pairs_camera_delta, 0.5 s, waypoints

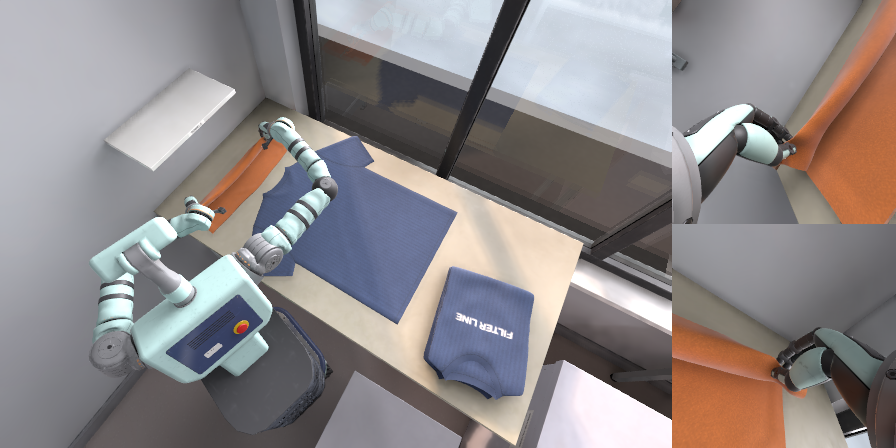R -298 -361 1414, -20 31 93, -58 -80 15, 1, tips 14 36 102, 18 50 105, 4 48 105. L -527 -54 1266, -22 28 93, 60 79 -10, 1, tips 13 -36 103, 17 -50 105, 2 -49 105. Base. Camera 1151, -3 -46 -89

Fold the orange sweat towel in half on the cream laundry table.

R: position x=+16 y=+15 z=+10 rotation rx=+3.1 ry=-4.4 rz=+2.3 grip=-1 thumb thumb_x=+4 thumb_y=+31 thumb_z=-20 index index_x=-2 index_y=-26 index_z=-14 middle middle_x=+0 middle_y=-12 middle_z=-6 | L: position x=+17 y=+15 z=+9 rotation rx=+3.2 ry=-4.6 rz=+2.3 grip=-1 thumb thumb_x=+5 thumb_y=-32 thumb_z=-21 index index_x=-1 index_y=+28 index_z=-15 middle middle_x=+2 middle_y=+12 middle_z=-6 | base forward=+0 left=+0 turn_left=+0.0
